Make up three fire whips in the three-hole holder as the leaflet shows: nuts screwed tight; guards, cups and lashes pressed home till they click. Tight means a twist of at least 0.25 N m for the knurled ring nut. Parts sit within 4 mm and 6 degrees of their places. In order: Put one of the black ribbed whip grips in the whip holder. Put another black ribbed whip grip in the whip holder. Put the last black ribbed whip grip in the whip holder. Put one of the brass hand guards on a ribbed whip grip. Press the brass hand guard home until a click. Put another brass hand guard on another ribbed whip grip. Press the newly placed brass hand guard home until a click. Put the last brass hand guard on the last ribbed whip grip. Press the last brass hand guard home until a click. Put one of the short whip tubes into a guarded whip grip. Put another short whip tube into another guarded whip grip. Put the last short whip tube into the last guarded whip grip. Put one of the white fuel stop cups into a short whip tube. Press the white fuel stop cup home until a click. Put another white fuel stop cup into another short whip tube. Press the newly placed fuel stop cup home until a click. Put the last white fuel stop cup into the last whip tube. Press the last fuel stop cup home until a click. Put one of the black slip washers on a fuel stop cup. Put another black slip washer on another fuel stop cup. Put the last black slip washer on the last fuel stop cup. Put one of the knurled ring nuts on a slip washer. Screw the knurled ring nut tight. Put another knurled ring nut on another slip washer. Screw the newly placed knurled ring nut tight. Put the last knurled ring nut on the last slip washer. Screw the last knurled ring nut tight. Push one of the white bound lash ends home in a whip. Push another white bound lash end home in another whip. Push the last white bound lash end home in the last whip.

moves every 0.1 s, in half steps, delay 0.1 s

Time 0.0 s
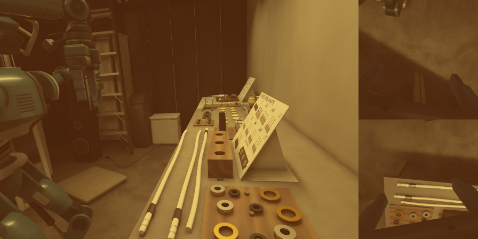C513 R438513391500600500485500599110e378457346 L381539545500600500485500599110e315494581

hold
R500494500 L500494500
R500480500e500482500 L500480500e500482500
R500464500e500464500 L500464500e500464500
R500454500e500456500 L500454500e500454500
R500452500e498456501 L500452500e500454500
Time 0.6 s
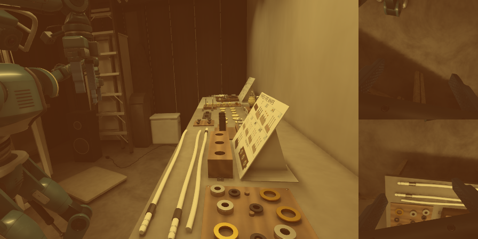C513 R438507391500600500485500599110e378453346 L381533545500600500485500599110e315490581

R500456500e500458500 L500456500e500458500
R500468500e502460499 L500468500e501464502
R500484500e502474499 L500484500e501478502
hold
R500502500
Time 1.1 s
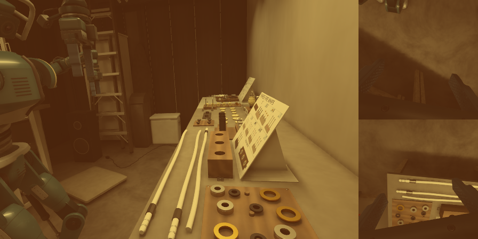C513 R438498391500600500485500599110e378442346 L381525545500600500485500599110e315480581

L500500500
hold
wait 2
L500500500500496500500
L503502501497490499500
L505504502497484499500
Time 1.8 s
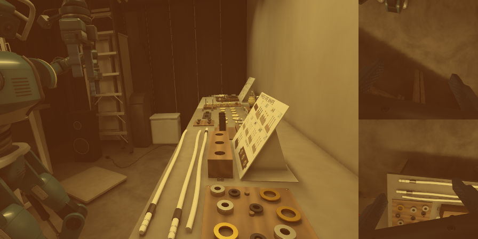C513 R438498391500600500485500599110e378443346 L381525545500600500484500599110e315480581

L506508504497476499500e504514503
L506510504496472500500e502518504
L508510503496466500500e502516504
L511512504496460500500e500516504
L513514503493456499500e504520503
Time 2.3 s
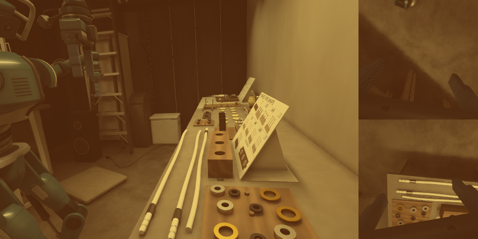C513 R438498391500600500485500599110e378443346 L383528546501600496457504590110e316484582

L513516503492454502500e504524504
L514518502492450502500e506524504
L516520501493444504500e509526504
L518520500491442504500e513526505
L521522498491440504500
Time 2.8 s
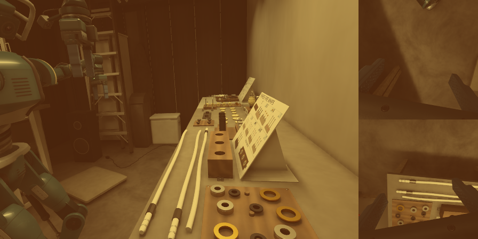C513 R438498391500600500485500599110e378443346 L387532546503599490423508563110e317490582

L522524496492436506500
L521526494493434508500
Re500500500 L524526495494434510500e523526502
L527526491492434511500e526522503
L528524488495434512500e528522502
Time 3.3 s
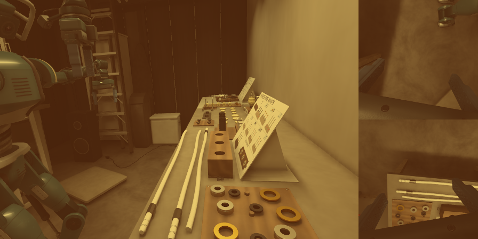C513 R438498391500600500485500599110e378443346 L393539545503599484400505507110e322497583

L525526488495434513500e530518501
L528526488497434513500e527516500
L528524488499434512500e530514498
L527524487500436513500e530512498
L527522487502436513500e532510497
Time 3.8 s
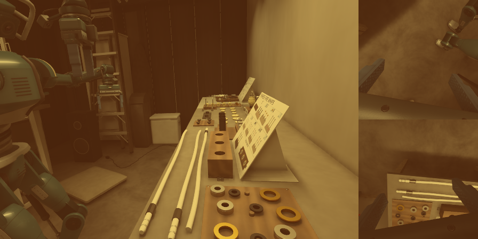C513 R438498391501600500485500599110e378442346 L400546542502598482416492446110e331502583

L527522487502438513500e532506497
L525520488503440510500e533502495
R500498500 L524518490504444509500e533496495
L522516491506446508500e533494495
L523514493508448507500e530500494
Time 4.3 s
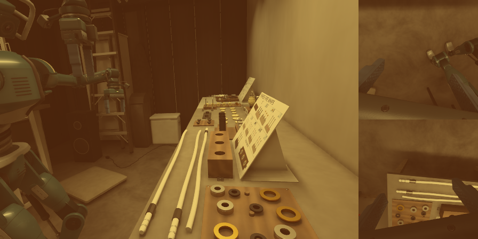C513 R438498391500600500485500599110e378443346 L408553538501599486465487407110e342503582

L520514495508452507500e530494494
L518514496507456505500e526492494
L518508496508458503500e522492496
L514508497508462503500e521492494
L513506500507468501500e518492496
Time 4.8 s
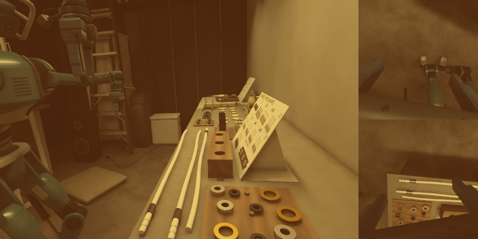C513 R438498391501600500485500599110e378443346 L413556536500600493505493400110e349502580

L512506501505472502500e514490497
L512504501505476502500e515498495
L509502500504480500500e510492497
L505504502504486500500
L503502501502490499500
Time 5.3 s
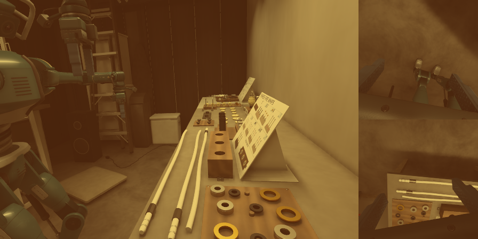C513 R438498391501600500485500599110e378442346 L416557537500600499531499405110e353500579

L502500499
hold
hold
hold
R501500497500502500500
R501498493502506499500
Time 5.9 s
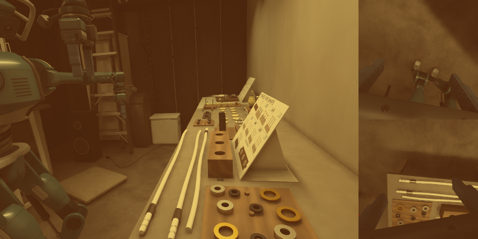C513 R438498391500600500485500599110e378443346 L417557537500600499535499406110e353500579

R504496485503512496500
R505494475503520496500
R506492463504530496500
R508492454505538493500
R506492445507544492500e475522463
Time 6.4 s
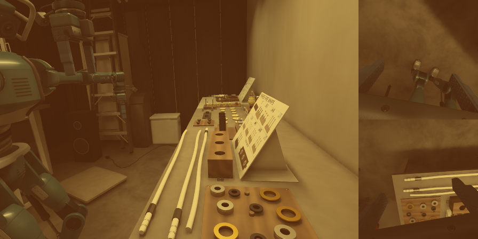C513 R439497384504600503505497600110e374444342 L417557537500600499535499406110e353500579

R506494439510550493500e473530460
R506498432513556494500e469534460
R506502430515562495500e466538459
R503508429519566497500e468546458
R502516428522570500500e468554458
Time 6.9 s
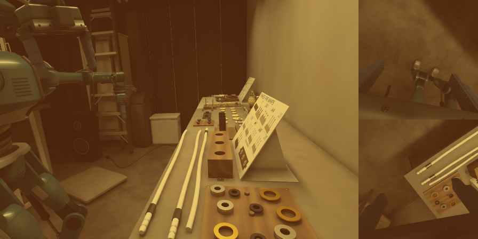C513 R441496366514599510554484582110e366452331 L417557537500600499535499406110e353500579

R503524429525572501500e471562459
R502534437527574505500e476570461
R505544446529574508500e483576466
R508552458530574512500e490580471
R512560470532572515500e500586478
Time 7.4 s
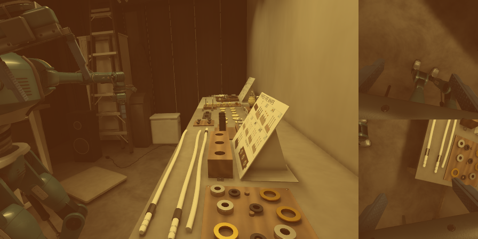C513 R441506349522595524594473521110e359471320 L417557537500600499535499406110e353500579

R518574482534572519500e513590485
R526596494533570526500e524594490
R532612506529564530500e534592501
R534624519521556534500e546584511
R534624532513548536500e550576520
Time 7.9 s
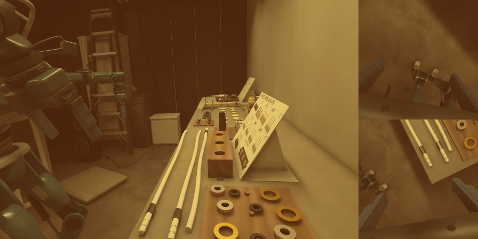C513 R448532346520591537589500454110e363496317 L417557537500600499535499406110e353500579

R534614550507540532500e558566527
R531608563503534532500e559558533
R530598570499532530500e562550539
R530586574493528526500e563538542
R528574578488524521500e562528545
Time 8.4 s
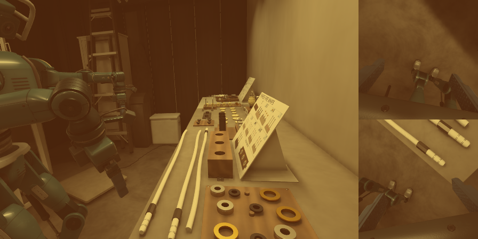C513 R457562362504593537563526427110e379515325 L417557537500600499535499406110e353499579

R527560576484520517500e562520548
R526550570482518513500e558514549
R523540564480516510500e553506548
R522530558480514505500e549498545
R523522551480512501500e544496543
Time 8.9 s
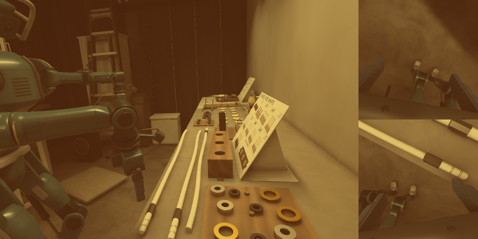C513 R464577382496598520545520413110e396520339 L417557537500600499535499406110e353499579

R521516543482510500500e537492539
R520512535484508499500e534490537
R516508528485508496500e526490530
R513504522487506495500e521490523
R511502517489504496500e516492519
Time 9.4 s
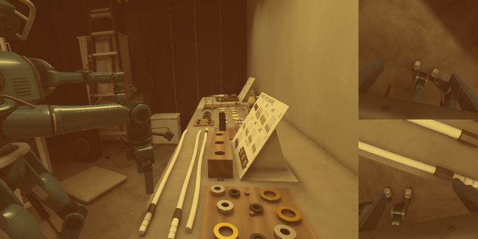C513 R470581392499600503536503407110e407517351 L417557537500600499535499406110e353499579

R508500512494504496500
R504498504
R501500502
hold
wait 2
B505501498
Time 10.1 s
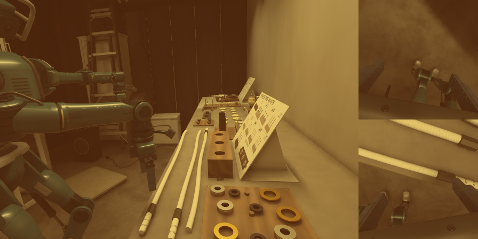C513 R471580394500600500535500406110e409517353 L417557537500600499535499406110e353500579

B513504495
R503502501498500501500 L503502501501500502500 B521506492
B529509489
B536511485
B543512482
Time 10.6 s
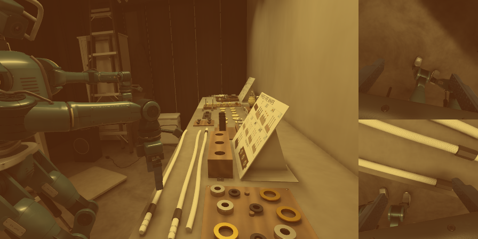C513 R477580395500600500533500405110e415517355 L426557538500600500533500405110e365500582

B549513480
B555515479
B559517477
B562517476
B564518474
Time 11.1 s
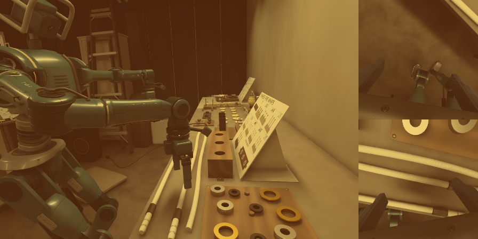C513 R500580394500600500525500403110e434517360 L460557542500600500525500403110e402500590

B566518474
B566518474
B565518474
B563517474
B561517476
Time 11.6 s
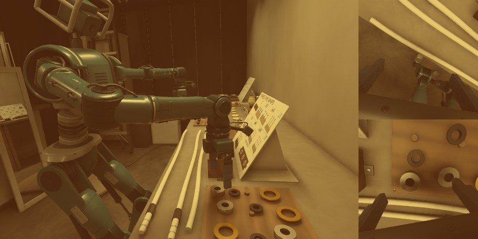C513 R528581392500600500515500401110e459517364 L504557542500600500515500401110e451500596

B557516478
B552514479
B546513481
B539511484
B532509487
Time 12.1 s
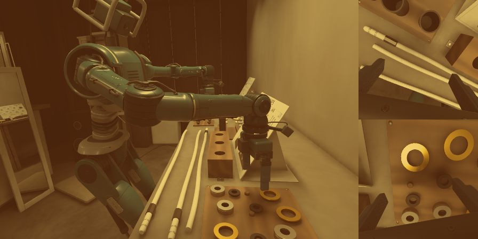C513 R552581387500600500507500400110e481517365 L541557539499600500507500400110e492500597

B525507490
B517506493
B509503497
hold
hold
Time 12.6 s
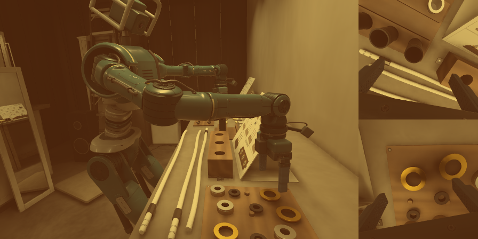C513 R562581385500600500503500400110e490517365 L555558537499600500503500400110e509500597

hold
hold
hold
hold
L505518506500500500460
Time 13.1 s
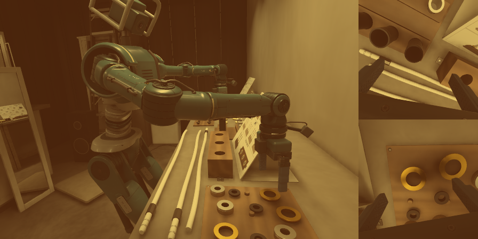C513 R561581385500600500503500400110e490517365 L555557537500600500503500400110e508500597

L511538513500500500460
L512546516500500500460
L513544513500500500466
L507550505
L503556501
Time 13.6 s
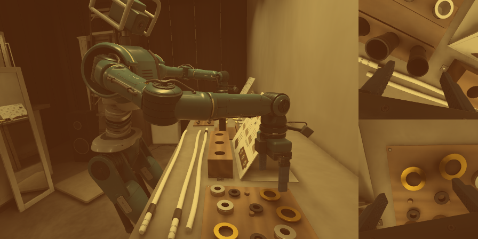C513 R561580385500600500503500400110e490517365 L558568540499600500503500400074e508502597

L500552500
L501540502
L500522500
L500506500
hold
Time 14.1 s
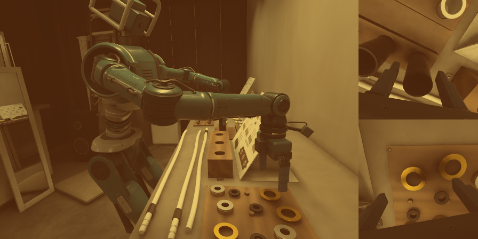C513 R561581385500600500503500400110e490517365 L558578540499600500503500400062e509506595

hold
L500500500500500500460
L500500500500500500460
L500500500500500500460
L500500500500500500460
L500500500500500500460
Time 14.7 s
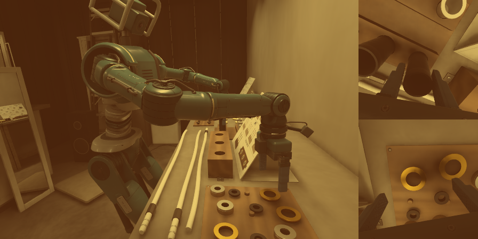C513 R561581385500600500503500400110e490517365 L558578540499600500503500400040e509506595

L500500500500500500490
L500490500500500500490
L500476500500500500490
L500460500
L499450498
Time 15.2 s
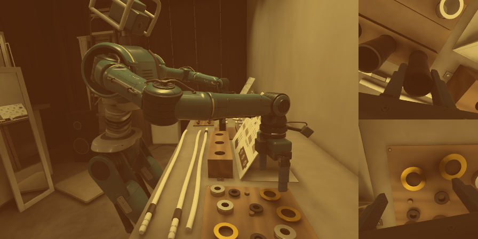C513 R561581385500600500503500400110e490517365 L558575540499600500503500400039e509506596

L494450487
L488452466
L481452440e526484480
L475452419
L473458409
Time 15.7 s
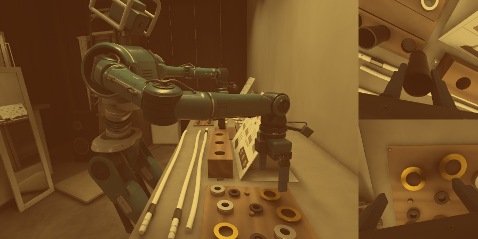C513 R561581385500600500503500400110e490517365 L555561530500600500504500400039e511502594

L473462404
L469468402500502500500
L468472400
L470478399
L472486398500500500500e547492414
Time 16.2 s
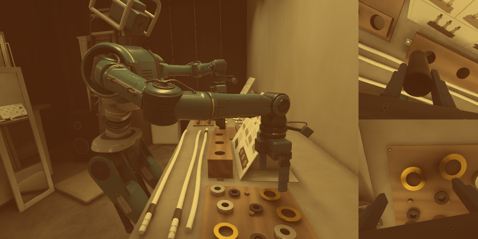C513 R561580385500600500503500400110e490517365 L546552503500600500503500400039e525500578

L472492398e541490412
L470496399
L470500399500500500500
L471504396
L471512396499500498500
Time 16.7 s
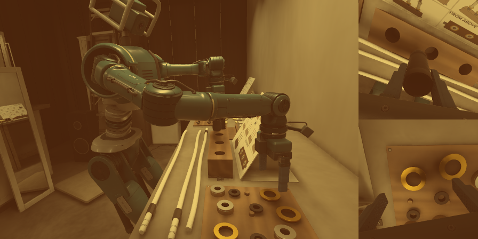C513 R561580385500600500503500400110e490517365 L537550471499600500503500400039e537499547

L472516398
L473518400
L473520400
L474518412499502498500
L481512436
